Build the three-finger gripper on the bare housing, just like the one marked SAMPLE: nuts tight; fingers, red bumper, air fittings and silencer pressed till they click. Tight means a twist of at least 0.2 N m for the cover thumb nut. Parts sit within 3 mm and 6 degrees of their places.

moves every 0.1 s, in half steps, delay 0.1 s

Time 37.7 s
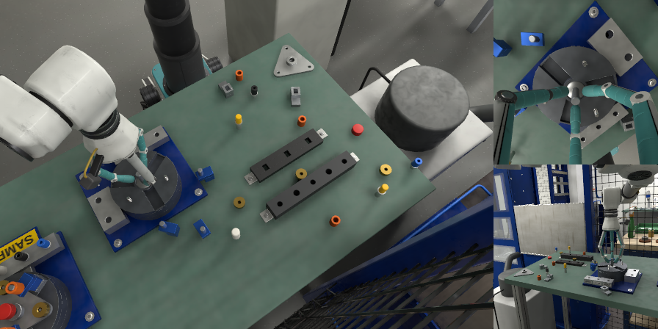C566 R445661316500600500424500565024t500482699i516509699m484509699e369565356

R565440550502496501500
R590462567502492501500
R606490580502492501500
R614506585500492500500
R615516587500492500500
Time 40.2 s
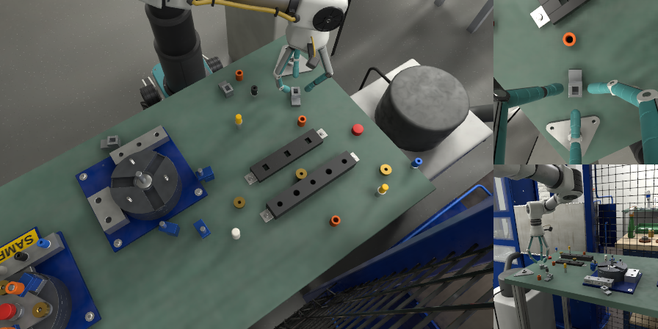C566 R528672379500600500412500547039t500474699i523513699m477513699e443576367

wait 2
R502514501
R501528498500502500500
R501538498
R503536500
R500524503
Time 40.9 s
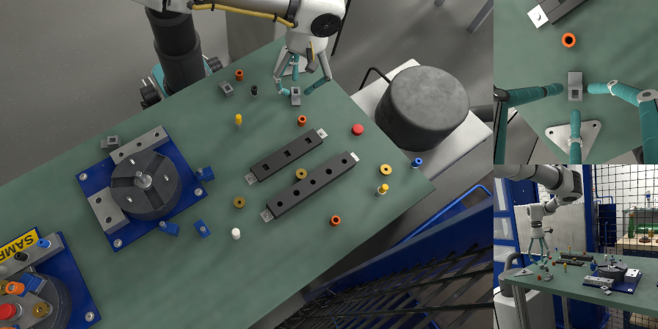C566 R528676378500600500412500547039t500474699i523513699m477513699e443578368

hold
R500502503
Rt500502500i498499500m503499500
Rt500508500i496498500m504498500
Rt500504500m504498500
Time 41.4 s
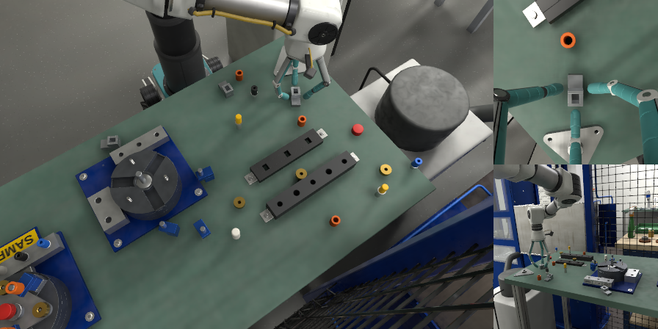C566 R528679378500600500412500548039t500474699i523513699m478513699e444580369

Rt500504500i496498500m504497500
Rt500504500i496498500m504498500
Ri496498500m504498500
Rt500502499i497498499m503498499
Rt500505498i492495497m508495497
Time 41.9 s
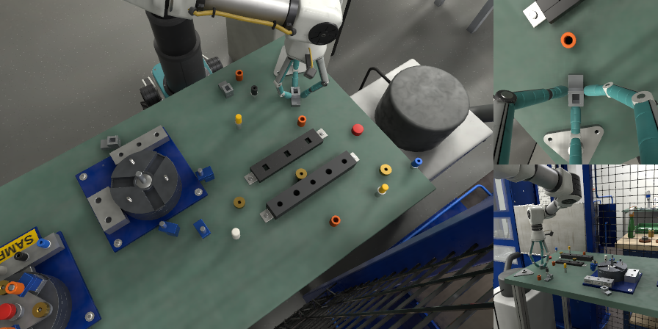C566 R528679378500600500412500548024t500482699i516510699m484509699e444580369

Rt500506498i491494497m509495497
Rt500507498i491494497m509495497
Rt500508498
hold
Ri491494497
Ri491493497m509495497
hold
R499488502t500508498i490492497
R496470499i490492496
R482452490500504500500i489492496m509494497
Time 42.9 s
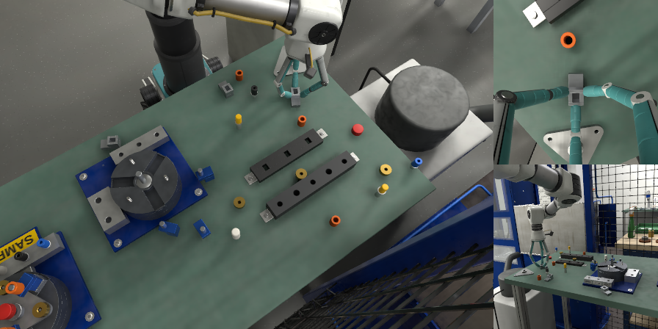C566 R528679378500600500412500548021t500483699i515509699m487508699e444580369

R461444477500510500500t500509497
R436446461500514500500i488491495m510494496
R412452449500518500500t500510497
R397456439500518500500
R388462434500518500500
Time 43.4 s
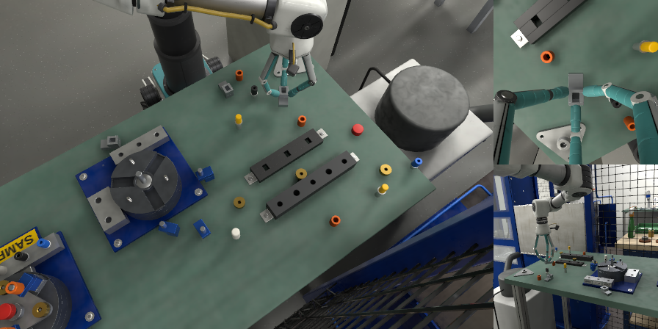C566 R518669371501600500416500554020t500483699i515509699m487508699e434574362

R385464431502518501500
R387464429500520503500
R385466431500520503500e385470475
R387464432499520502500e388468480
R385466431500520500500
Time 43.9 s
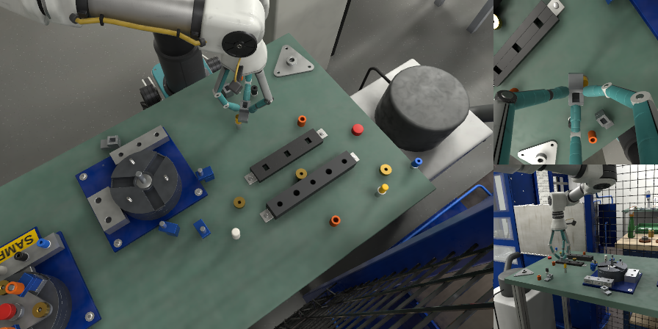C566 R495662357500600500424500565020t500483699i515509699m487508698e411569354

R385466431502518501500
R387464429502518501500i488490495
R387464429500518503500
R387466432499520502500
R388468434499520502500
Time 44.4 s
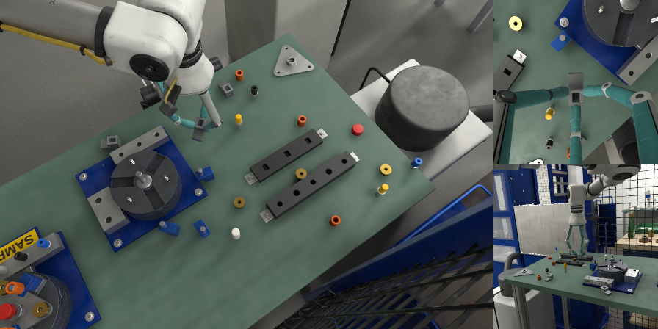C566 R473656342500600500433500574020t500483699i516509699m487508698e389564352

R394476436500520500500
R405488442500520500500
R426506455500516503500e443498514
R451524471e468506510
R475528486e485510505
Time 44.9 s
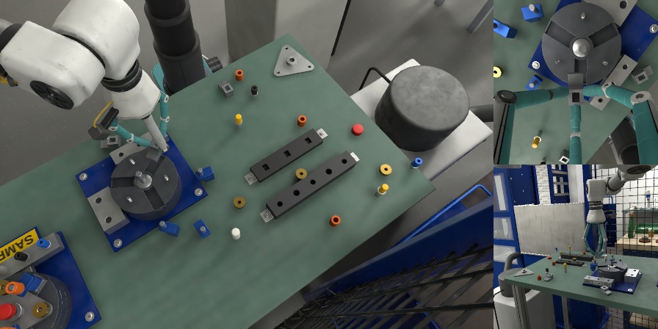C566 R453654330500600500443500582020t500483699i516509699m487508698e371562355

R490522497499502502500e496508502
hold
hold
Ri488489494m508494497
hold
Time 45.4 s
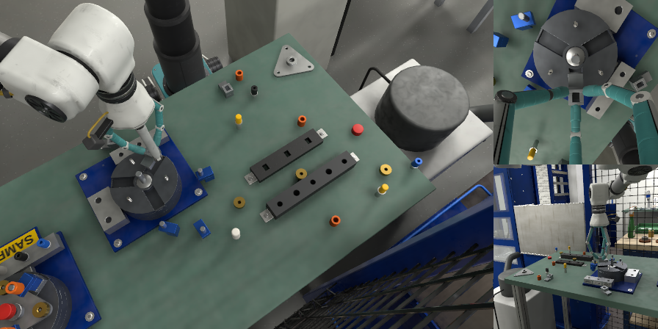C566 R451658328500600500444500583020t500483699i516509699m487507698e370562355

R500498503
R503510505499502502500
R505520507499506502500
R505528507
R505526504
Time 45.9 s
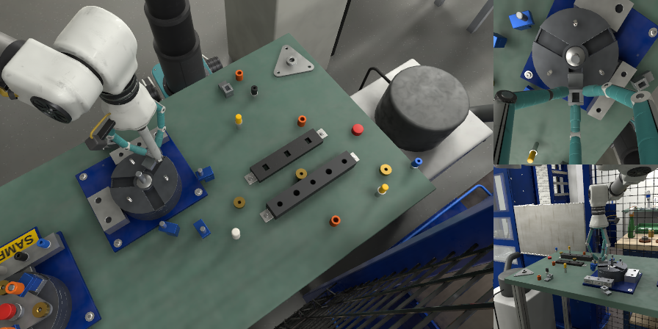C566 R452660329499600500446500584020t500483699i515508699m487507698e370563355

R500522503
R500516503
R500512503
R502512504
R502514504
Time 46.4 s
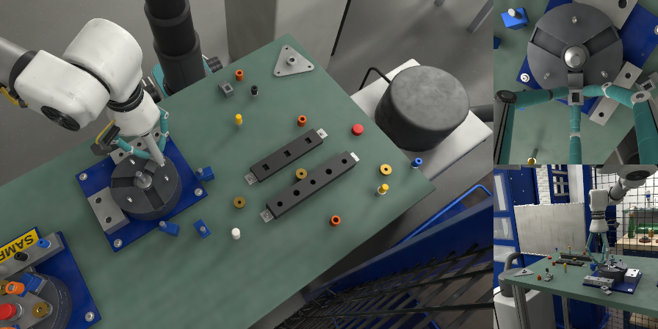C566 R452664328499600500447500584020t500483699i515508699m487507698e371565355

R502514504
R500510503t501510497m507495498
hold
hold
hold
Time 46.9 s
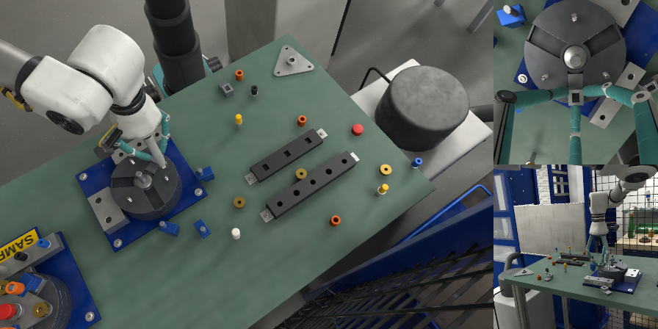C566 R452667329499600500446500584020t500483699i515508699m487507699e372566355

Rt500505499i494495498m504497499
Rt500500501i500500501m501500500
Rt500499500i501500500m499500500
Rt500499500i501500500m498501500
Rt500498499i501501499m498501500
Rt500497500i502501500m498501500
Rt500495500i505503500m495503500
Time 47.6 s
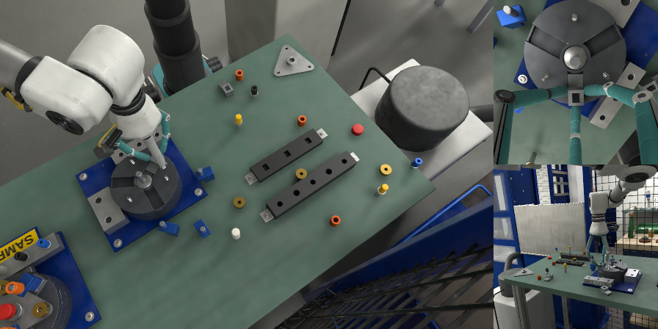C566 R452667329499600500446500584026t500480699i518510699m484509699e372567355

Ri504502500m495503500
Ri502501500
Rt500499500m498501500
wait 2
R500476503
R495456506498504499500t500499500i501501500m499501500
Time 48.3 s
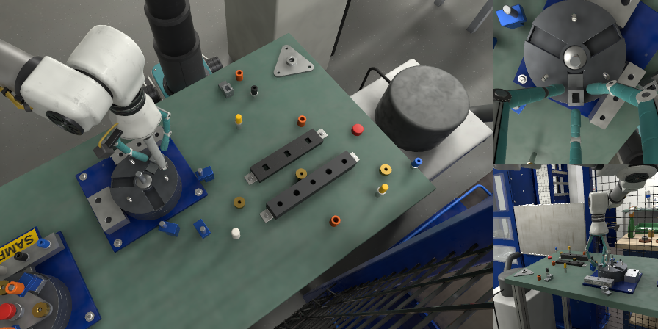C566 R452667329499600500446500584036t500475699i521512699m479512699e372567355

R474446518498520499500
R449454532500542500500t500499500
R420476547500564500500
R404498557500580500500
R396518563501588498500e394496547
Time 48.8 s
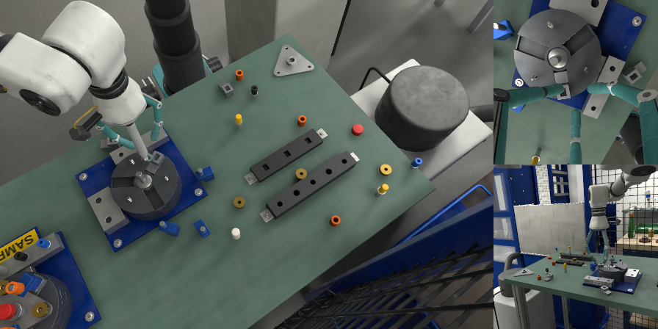C566 R445659332499600499462501593039t500474699i522513699m478513699e363563357

R396530563501592498500
R408540555501594498500
R423546547503590500500
R447550534502566501500
R468550522502540501500
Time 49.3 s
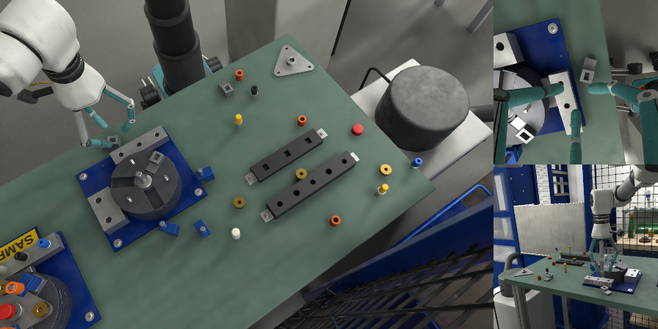C566 R426666343500600499523500597039t500474699i522513699m478513699e345564366

R487536512
R495520506
hold
hold
hold
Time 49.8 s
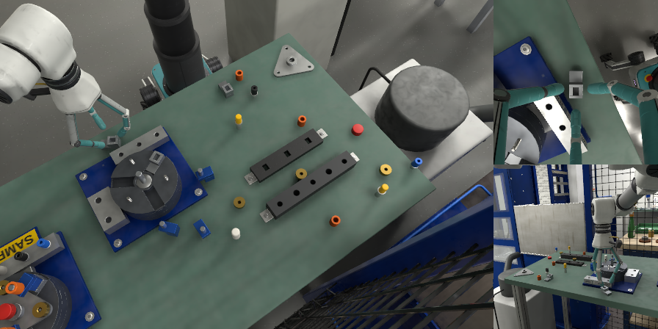C566 R421673345500600500540500592039t500474699i522513699m478513699e343566368

R502512501
R502526501500502500500
R500536503
R502534504
R502524504
